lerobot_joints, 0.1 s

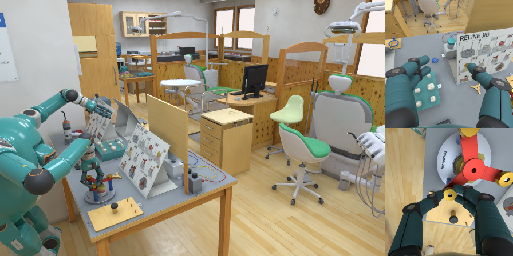R joints 72 71 -49 123 90 -97 34, 392 -225 100, 2 0 -100, 83 56 1, 17, tips 0 -17 145, 12 16 147, -12 18 147. L joints 89 84 -45 138 -117 83 -13, 484 215 314, 82 -5 -57, -3 -100 5, 73, tips 0 46 145, 12 -45 147, -12 -44 147. Torso joints 466. Base. Camera 549 -1422 801, 26 90 -35, 96 -28 -1
{"right_j1.pos": 72.3, "right_j2.pos": 70.6, "right_j3.pos": -48.9, "right_j4.pos": 123.4, "right_j5.pos": 89.6, "right_j6.pos": -97.2, "right_j7.pos": 34.0, "right_grip.pos": 13, "right_thumb_x.pos": 0.0, "right_thumb_y.pos": -17.3, "right_thumb_z.pos": 145.3, "right_index_x.pos": 11.5, "right_index_y.pos": 15.9, "right_index_z.pos": 146.6, "right_middle_x.pos": -11.5, "right_middle_y.pos": 17.7, "right_middle_z.pos": 147.0, "left_j1.pos": 89.0, "left_j2.pos": 84.4, "left_j3.pos": -44.6, "left_j4.pos": 137.7, "left_j5.pos": -116.8, "left_j6.pos": 83.0, "left_j7.pos": -12.8, "left_grip.pos": 58, "left_thumb_x.pos": 0.0, "left_thumb_y.pos": 45.6, "left_thumb_z.pos": 145.4, "left_index_x.pos": 11.5, "left_index_y.pos": -44.5, "left_index_z.pos": 146.7, "left_middle_x.pos": -11.5, "left_middle_y.pos": -44.1, "left_middle_z.pos": 146.6, "t1.pos": 465.8, "forward.pos": 0.0, "left.pos": 0.0, "turn_left.pos": 0.0}

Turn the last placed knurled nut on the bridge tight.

{"right_j1.pos": 72.9, "right_j2.pos": 70.6, "right_j3.pos": -50.1, "right_j4.pos": 123.4, "right_j5.pos": 89.6, "right_j6.pos": -96.5, "right_j7.pos": 62.3, "right_grip.pos": 2, "right_thumb_x.pos": 0.0, "right_thumb_y.pos": -4.4, "right_thumb_z.pos": 140.3, "right_index_x.pos": 11.5, "right_index_y.pos": 6.8, "right_index_z.pos": 143.6, "right_middle_x.pos": -11.5, "right_middle_y.pos": 4.7, "right_middle_z.pos": 142.0, "left_j1.pos": 88.7, "left_j2.pos": 84.3, "left_j3.pos": -44.8, "left_j4.pos": 137.7, "left_j5.pos": -117.1, "left_j6.pos": 82.8, "left_j7.pos": -12.7, "left_grip.pos": 58, "left_thumb_x.pos": 0.0, "left_thumb_y.pos": 46.4, "left_thumb_z.pos": 145.4, "left_index_x.pos": 11.5, "left_index_y.pos": -45.4, "left_index_z.pos": 146.7, "left_middle_x.pos": -11.5, "left_middle_y.pos": -44.4, "left_middle_z.pos": 146.6, "t1.pos": 466.8, "forward.pos": -0.1, "left.pos": 0.0, "turn_left.pos": 0.0}
